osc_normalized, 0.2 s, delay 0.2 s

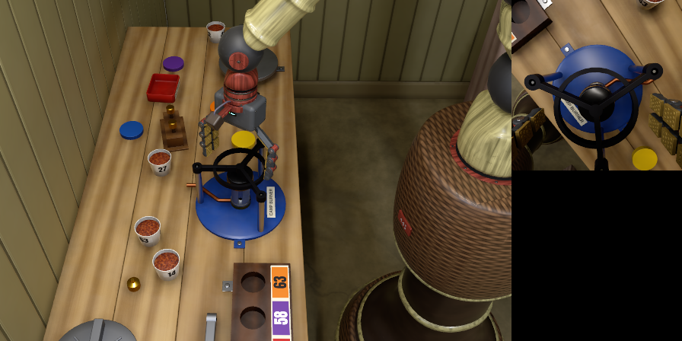R 558 -120 131, 5 6 -100, 67 -75 -1, 132. Camera 749 710 1030, -18 -66 -73, -97 26 0

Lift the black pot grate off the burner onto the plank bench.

[-0.002, 0.002, 0.001, -0.001, 0.001, -0.007, -1.00]
